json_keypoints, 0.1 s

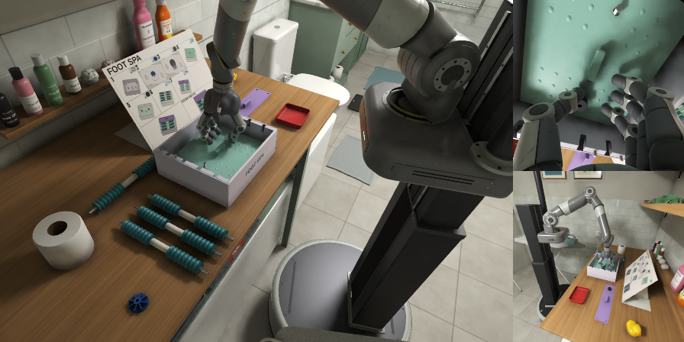R 555 -131 79, 5 0 -100, 100 3 5, 47, tips 0 -38 177, 30 30 178, 0 32 178, -30 16 179. Base. Camera 317 683 731, 10 -71 -69, -98 -19 6
{"arm": {"points": [549.6, -131.6, 198.4, 521.9, -132.3, 77.0, 588.5, -130.4, 80.1], "thumb": [0.0, -37.9, 177.0], "index": [30.3, 30.0, 177.7], "middle": [0.0, 32.1, 177.9], "ring": [-30.3, 16.1, 179.4]}, "base": [0.0, 0.0, 0.000]}

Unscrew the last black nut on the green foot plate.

{"arm": {"points": [536.3, -136.9, 198.3, 512.5, -137.5, 77.1, 571.5, -135.7, 79.8], "thumb": [0.0, -28.9, 178.0], "index": [30.3, 29.5, 178.0], "middle": [0.0, 32.1, 178.0], "ring": [-30.3, 16.5, 179.4]}, "base": [-0.1, 0.0, 0.000]}
